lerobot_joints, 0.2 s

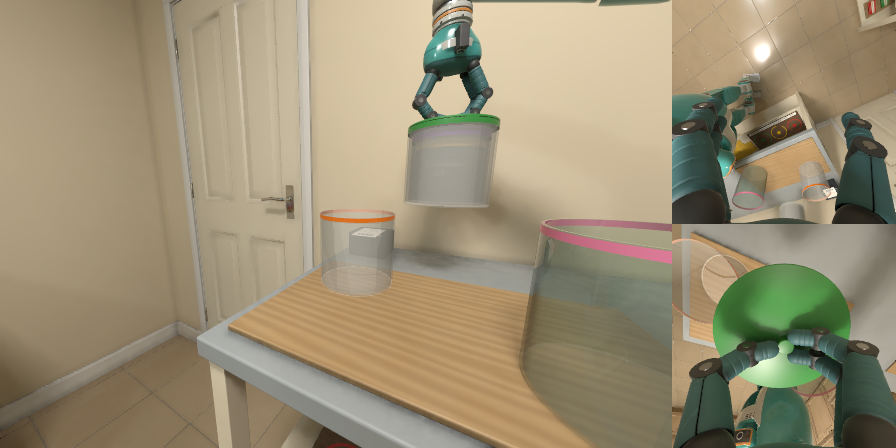R joints 107 92 -71 84 -75 116 -33, 414 -462 1188, -5 -4 -100, -62 -78 7, 8, tips 0 -14 130, 12 12 132, -12 11 132. L joints 133 79 -83 94 -55 112 44, 387 267 1272, 1 0 -100, 100 -8 1, 126, tips 0 75 145, 12 -74 147, -12 -74 147. Torso joints 476. Base. Head -35 10. Camera 184 -54 1086, 81 -56 -18, -57 -82 0
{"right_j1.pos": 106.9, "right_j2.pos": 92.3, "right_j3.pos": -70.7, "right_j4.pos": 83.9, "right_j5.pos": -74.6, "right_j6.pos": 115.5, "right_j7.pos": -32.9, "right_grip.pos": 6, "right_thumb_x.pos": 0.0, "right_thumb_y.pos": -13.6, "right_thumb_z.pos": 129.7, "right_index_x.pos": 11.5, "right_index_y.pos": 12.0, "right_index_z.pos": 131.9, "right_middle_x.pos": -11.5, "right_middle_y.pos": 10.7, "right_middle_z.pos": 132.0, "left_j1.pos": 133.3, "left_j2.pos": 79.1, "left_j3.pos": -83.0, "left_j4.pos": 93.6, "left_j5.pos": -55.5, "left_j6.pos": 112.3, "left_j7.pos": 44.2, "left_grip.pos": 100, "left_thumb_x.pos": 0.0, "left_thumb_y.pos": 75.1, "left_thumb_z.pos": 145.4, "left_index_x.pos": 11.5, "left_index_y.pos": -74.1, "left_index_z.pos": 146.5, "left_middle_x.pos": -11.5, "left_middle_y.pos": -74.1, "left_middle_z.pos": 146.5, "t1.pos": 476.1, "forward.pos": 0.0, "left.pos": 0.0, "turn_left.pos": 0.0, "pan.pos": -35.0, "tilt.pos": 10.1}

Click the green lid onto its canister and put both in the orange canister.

{"right_j1.pos": 112.0, "right_j2.pos": 86.8, "right_j3.pos": -75.2, "right_j4.pos": 78.0, "right_j5.pos": -74.9, "right_j6.pos": 115.9, "right_j7.pos": -32.9, "right_grip.pos": 0, "right_thumb_x.pos": 0.0, "right_thumb_y.pos": 3.2, "right_thumb_z.pos": 117.7, "right_index_x.pos": 11.5, "right_index_y.pos": -3.6, "right_index_z.pos": 121.6, "right_middle_x.pos": -11.5, "right_middle_y.pos": -4.8, "right_middle_z.pos": 121.6, "left_j1.pos": 133.0, "left_j2.pos": 79.1, "left_j3.pos": -83.1, "left_j4.pos": 93.6, "left_j5.pos": -55.5, "left_j6.pos": 112.2, "left_j7.pos": 44.0, "left_grip.pos": 100, "left_thumb_x.pos": 0.0, "left_thumb_y.pos": 75.1, "left_thumb_z.pos": 145.4, "left_index_x.pos": 11.5, "left_index_y.pos": -74.1, "left_index_z.pos": 146.5, "left_middle_x.pos": -11.5, "left_middle_y.pos": -74.1, "left_middle_z.pos": 146.5, "t1.pos": 476.4, "forward.pos": -0.1, "left.pos": 0.0, "turn_left.pos": 0.0, "pan.pos": -35.0, "tilt.pos": 10.1}
